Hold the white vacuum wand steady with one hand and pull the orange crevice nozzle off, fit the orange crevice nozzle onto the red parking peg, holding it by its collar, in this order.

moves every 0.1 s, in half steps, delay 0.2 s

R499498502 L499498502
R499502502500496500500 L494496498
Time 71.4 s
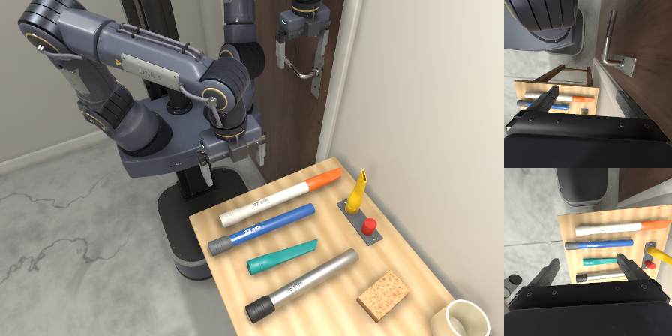C552 R484648364500600500591500542110e412576392 L527633445500600500591500542110e486576512

R502506504501492498460 L489494491499498502460
R506520508501478496460 L479484472499492504460
R511538515502462494460 L464472449498486509460
R516552518501446493500 L450464429497480513500
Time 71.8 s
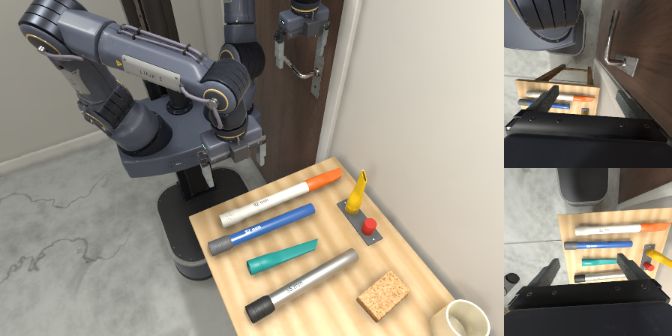C552 R485650365501600501587499549110e412576391 L525632442499600500590502544110e488575510

R520560519499438492460 L443458419496478515466
R523564522501434490470 L440454413497476516500
R523562522501434490500 L440454413497476516500
R522562521499434489500 L440454413496476517500
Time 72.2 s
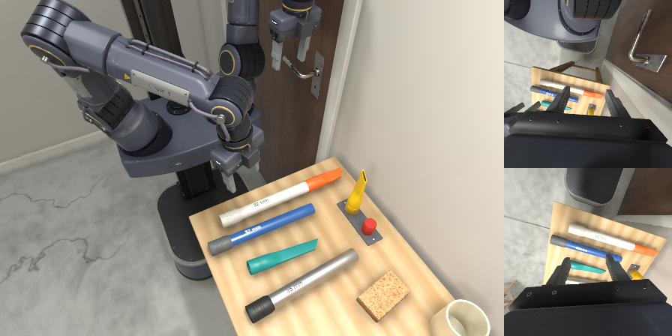C552 R490662369506600503559494581053e414579386 L514624426489599497581510558062e496572502

R522562524497434487500 L438454415497478519500
R522562524495434488500 L438454415499478517500
R523562522495434488500 L440456413499478517500
R522564524495434488500 L438454412500476518500
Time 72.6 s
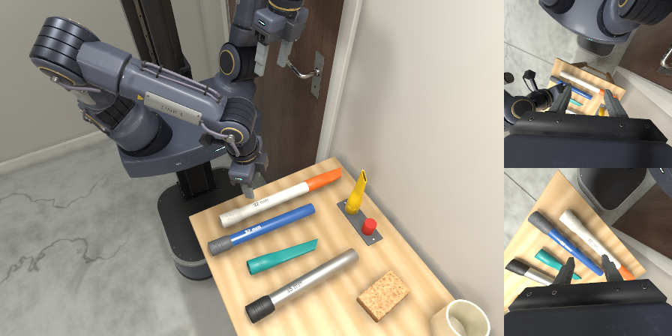C552 R494674372511599505521492598052e417583382 L504616410480598494570519568062e506570492

R522562521493436486500 L440456416502476517500
R519552518495446488500 L448462428501480514500
R514538514495458491500 L460470445501486511500
R507522511497474495500 L474480468499492507500
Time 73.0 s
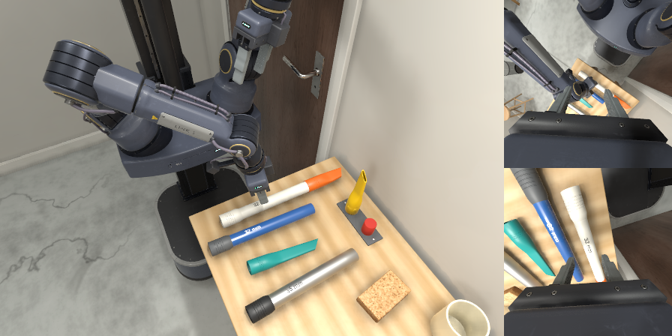C552 R499687377517598507474497596052e421589376 L492606392470595491555525579062e518572474

R502508507498488496500 L487490487
L494496498
hold
hold
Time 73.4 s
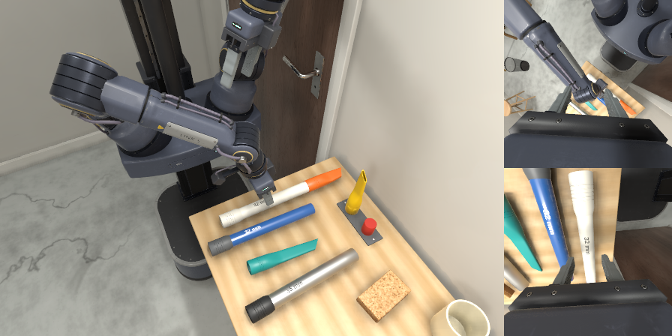C552 R501691378519598509458500591052e422593372 L487603386466593489550527582062e520573465

hold
hold
hold
R496498502 L496498505
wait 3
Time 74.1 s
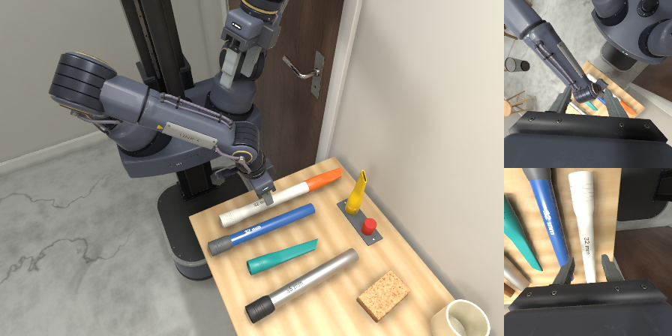C552 R500691378519598509459500591052e422593373 L487603386466593489550528582062e520573465

R499510502
R499524502
R497550503
R497568503
R497562503499500502500
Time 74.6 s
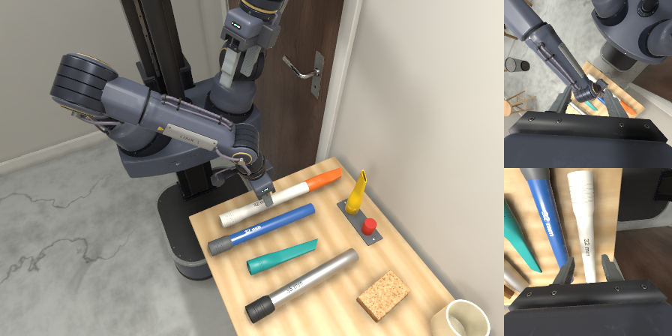C552 R500695378519598509459500591052e424595372 L487603386466593489550528582062e520573465

R497538503499500502460
R496516502500500500460
R497504500500500500460
R499498502500500500460
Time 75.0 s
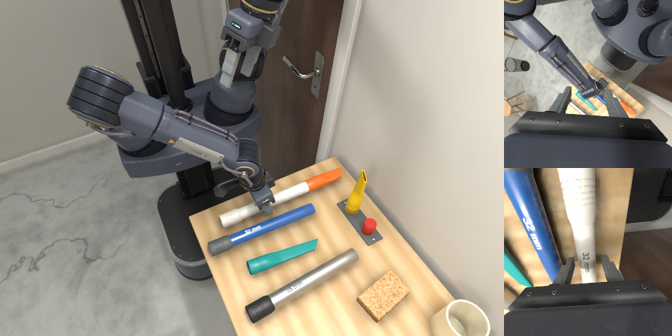C552 R500706379518598508459500591052e429599370 L487603386466593489550528582062e520573465

R499498502498500499466
hold
hold
R499490502
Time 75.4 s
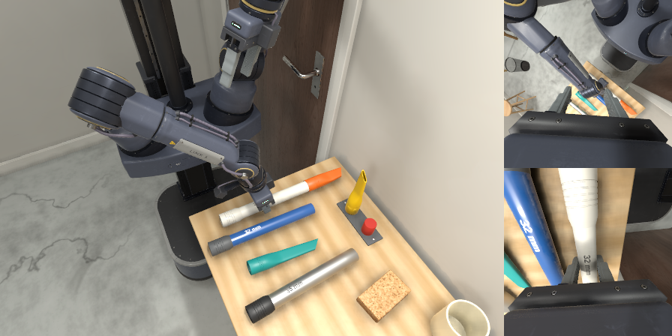C552 R500706379519598508459500591031e429599370 L487603386466593489550528582062e520573465

R499478502
R497456500
R490436499501502498500e463476503 L498500499
R470424493498510496500e441460511 L502508488
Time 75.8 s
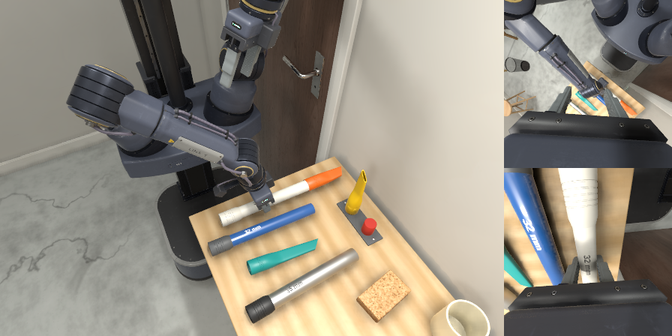C552 R500703379519598508459500591031e427597371 L487603386466593489550528582062e520573465

R449422486496520492500 L508518475
R431416479493534484500 L516534456500498500500
R421414476492546475500 L520544441
R415412474492554470500 L524552431
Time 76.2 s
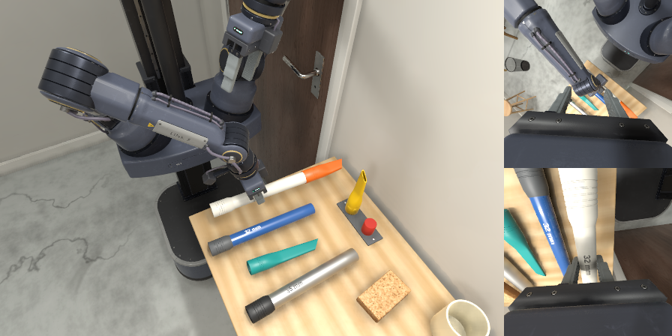C552 R495690377522597505465503594031e416589374 L488605383466593489550528582062e521573463

R415414474494556466500 L523552428
R418414473497556463500 L526554428
R421416473498554462500 L526554428
R439434480500544466500 L522544440
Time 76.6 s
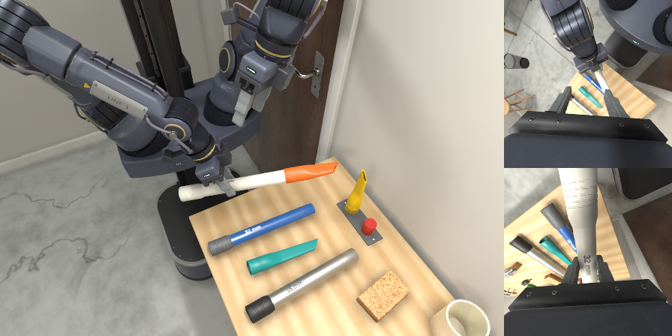C552 R478672372541591489502511599031e391574391 L493615370466593489550528582062e524577452

R457454485500534472500 L517534454
R478474492500520482500 L511520475
L503508490
hold
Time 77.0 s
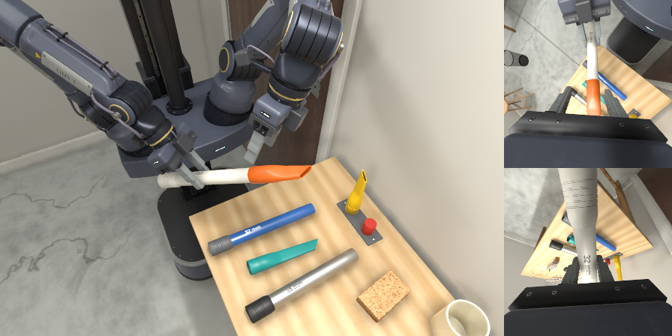C552 R465659367555578472537507593031e372571411 L498625357466593489550527582062e527583440

R500498503500500500500 L500498500
R500498503
hold
L499500504
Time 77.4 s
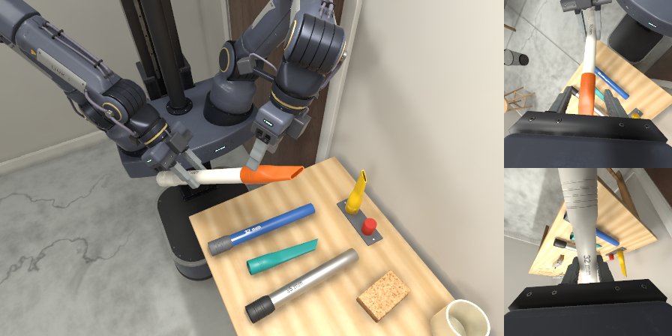C552 R464657366557577470541505591031e371570413 L498626355466593489550528582062e527584438

L496508502
L492522501e510508498
L483546496500502500500
L477564494
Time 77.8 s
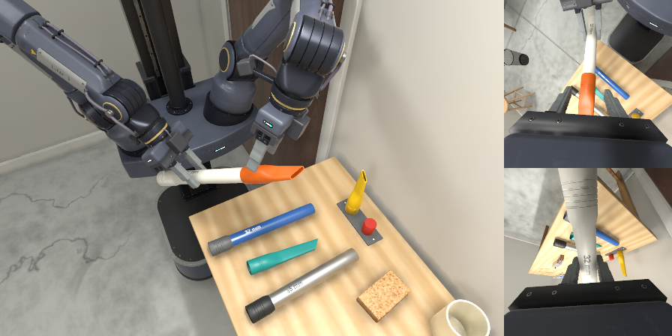C552 R464657366557577470541505591031e371570413 L498627355466593489550528582062e527583438

L480556496
L486538498499500502460
L494514501499500502460
L497504500500500500460
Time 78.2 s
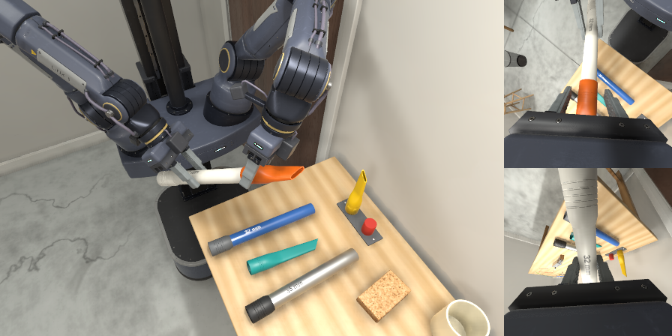C552 R464657366557577470541505591031e371571413 L494639353466593489550528582062e529586437

L499498502
hold
L500498503500500500460
L500498503500500500463
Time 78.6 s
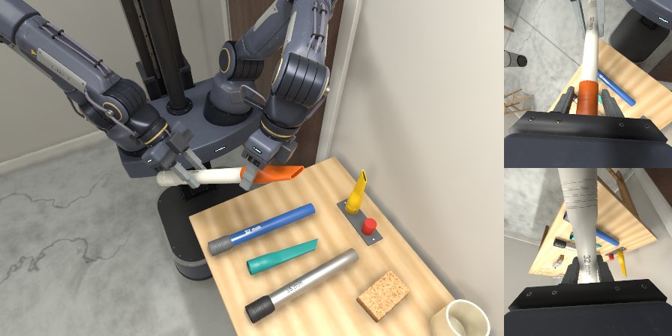C552 R464657366557577470541505591031e371571413 L494640353466593489550528582044e529586437

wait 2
L504496501
L511492496
L529482490
L545474483
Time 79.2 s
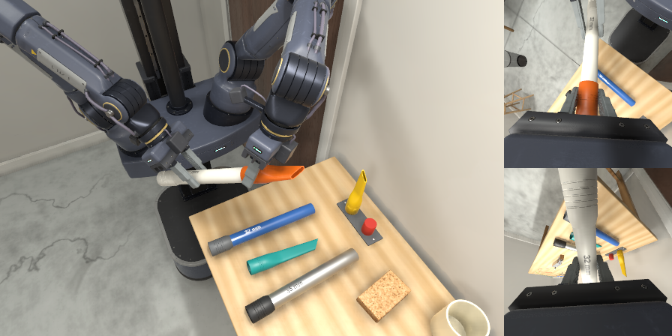C552 R464657366557577470541505591031e371571413 L494640353466593489550528582035e529586437

L559468479
L559468479
L541478488
L529496496504496495500
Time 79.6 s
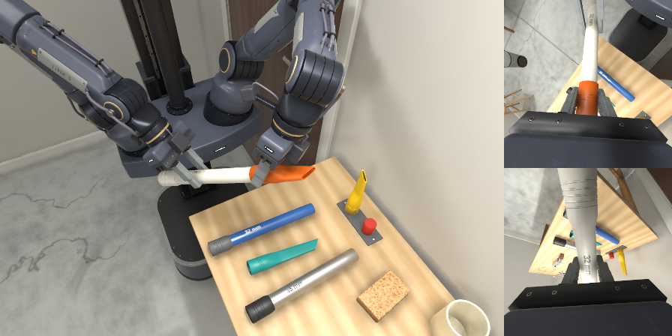C552 R465657366557576470541505591031e371571412 L501636350465593490550528582035e529587434

R502500501499498502500 L543522505512486486500
R506506502499496504500 L561546512519476477500
R524524509498484514500 L587568518525466466500
R541542516499472523500 L603578521527458458500
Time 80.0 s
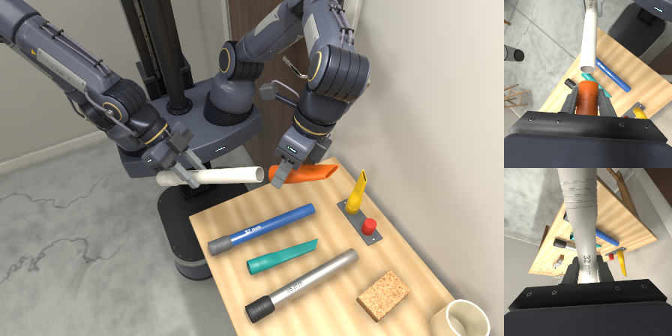C552 R464657366557577470540506591031e371571413 L509635349469595491548523585035e529589432

R565564523499458533500 L613584521525454451500e495514475
R578578526500450537500 L613582524522454448500
R585586529504446539500 L613580524519456449500
R582584529505444535500 L610576524515456448500
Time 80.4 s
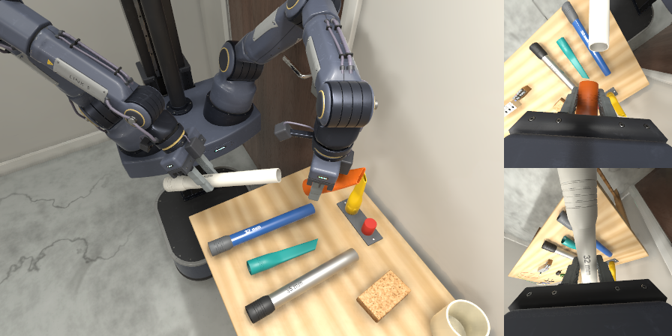C552 R472666369549585479522511597031e381572400 L529650352497600505525496597035e528591428

R582582529507442532500 L610580521509456445500
R576578527509448526500 L604578522505460444500
R562576523509460518500 L593584520502462442500
R543570517505476509500 L574586515500464440500e486554442
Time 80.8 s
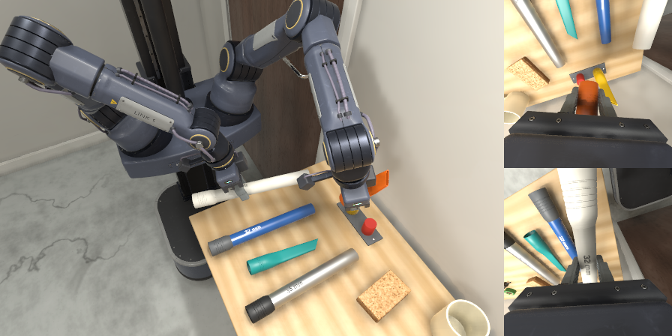C552 R490684374529596499479508597031e408583378 L552667357529594520488482598035e526595421

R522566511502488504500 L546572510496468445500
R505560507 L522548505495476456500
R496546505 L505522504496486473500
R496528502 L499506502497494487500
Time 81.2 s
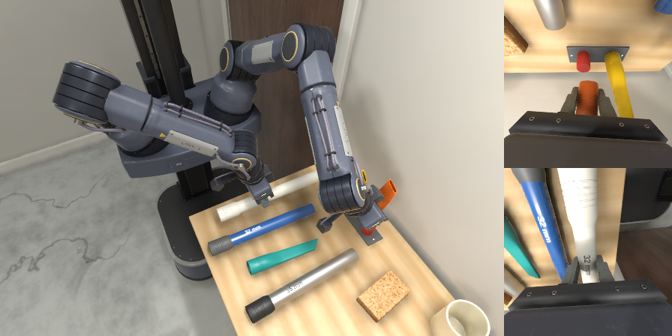C552 R500699378519598508459500591031e424596370 L569684360557576533458493590035e524605410

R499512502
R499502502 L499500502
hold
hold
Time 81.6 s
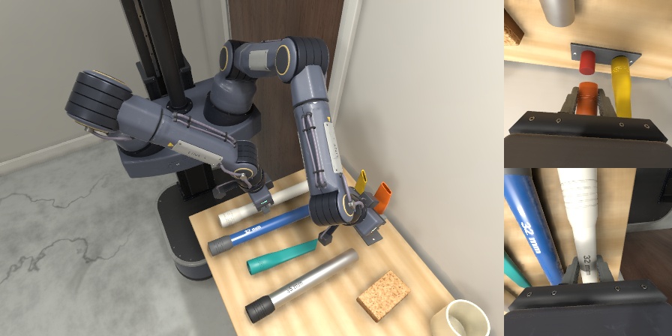C552 R500706378519598508459500591031e428599369 L570687360564569535451500587035e521608407

hold
L497502500
L497508497
L495516493
R499500502500500500526 L495522493
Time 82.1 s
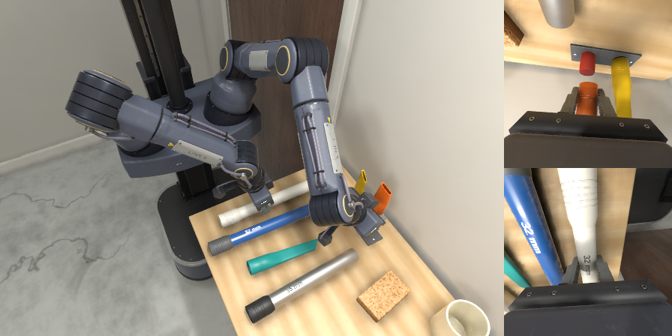C552 R499706378519598508459501591031e428599369 L569688360564569535452500587035e521608406

L494520495
L497514497
L498508499
L499508502
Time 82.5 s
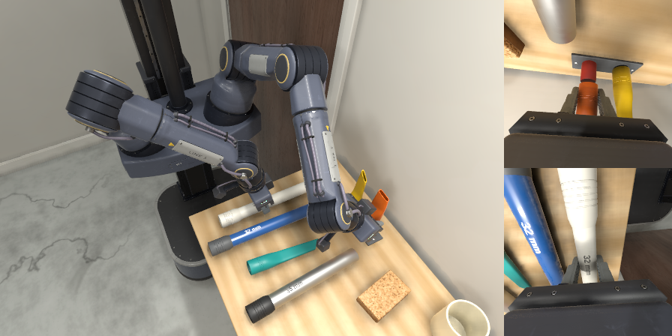C552 R499706378518598508459500591031e428599369 L569692358564569535452500587035e520611404

L499506502
L499504502
L499504502
R499496502 L497506503
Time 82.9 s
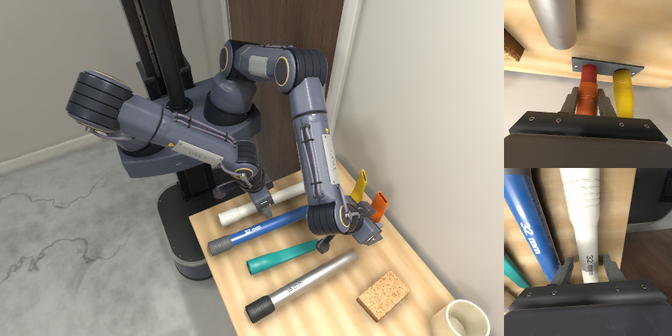C552 R499706378519598508459500591057e428599369 L569694358564569535452500587035e520612404

R499486502 L496512502
R499472502 L496518502
R497446500 L496526502
R493422499 L496534502
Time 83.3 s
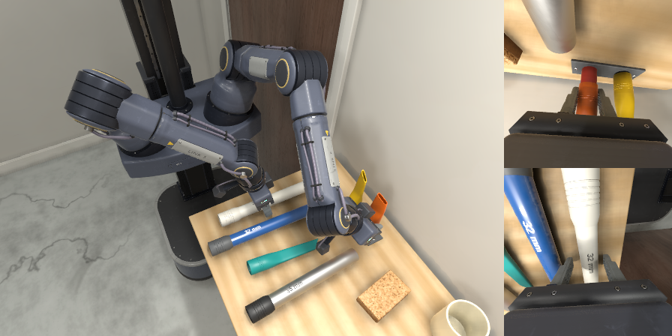C552 R500705378519598508459501591057e427599369 L569696358564569535452500587035e520613403

R475418495 L494540501
R454428490 L494542501
R427444481 L494544501
R411456475 L494532501
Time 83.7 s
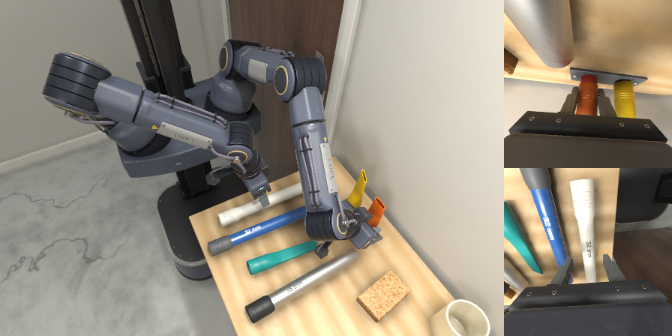C552 R496690378519598508459501591057e420592372 L569701358565567535451501587035e520616402

R406464476 L494518501
R414470478 L494510501
R442478485 L494502501
R467486493 L494496501
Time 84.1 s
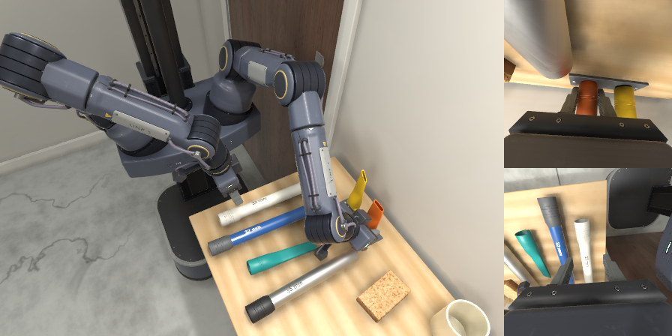C552 R477681372519598508459501591057e398584376 L569703358565567536451501587035e520618401

R486494498 L494494501
hold
hold
hold
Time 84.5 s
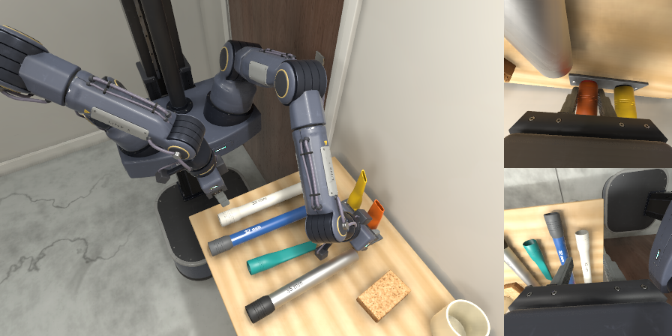C552 R473679371519598508459500591057e394583378 L569703358564568535451500587035e520617401

L494494501500500500515
hold
hold
hold
hold
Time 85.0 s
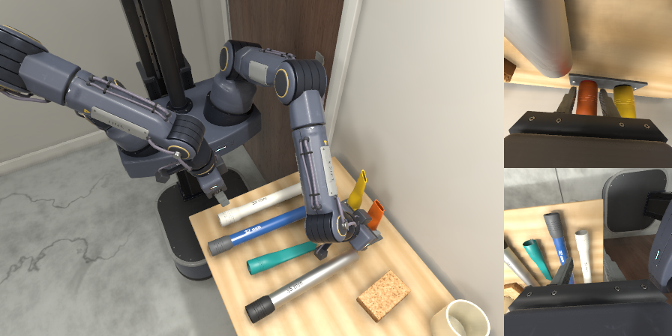C552 R472679371519598508459500591057e394582378 L569702358564568535452500587050e520617401

hold
L497496500
R499498502 L493490499
L479476491
L461458481e484488500
